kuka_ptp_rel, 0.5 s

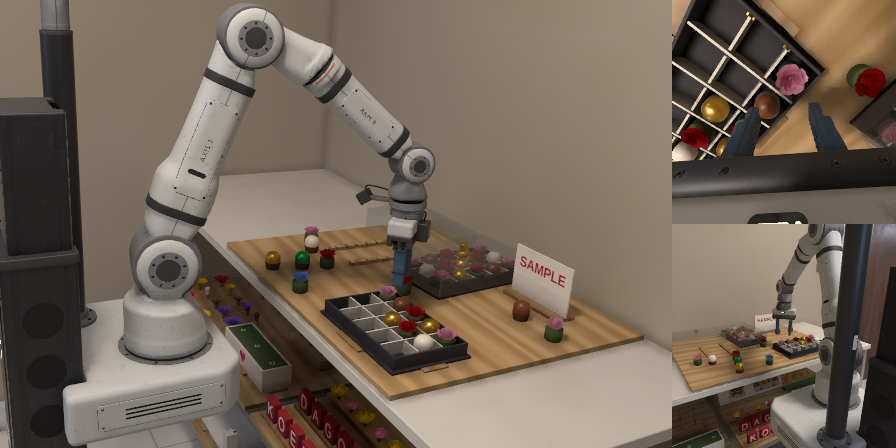R joints 10 15 116 0 49 35, 496 -81 874, 0 0 -100, 71 70 0, 50. Torso joints 362. Base. Camera -265 -1177 1404, 46 83 -31, 88 -47 6

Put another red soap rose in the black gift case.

PTP_REL {A1 -9.08, A2 5.85, A3 -9.11, A4 -0.05, A5 3.23, A6 9.12}
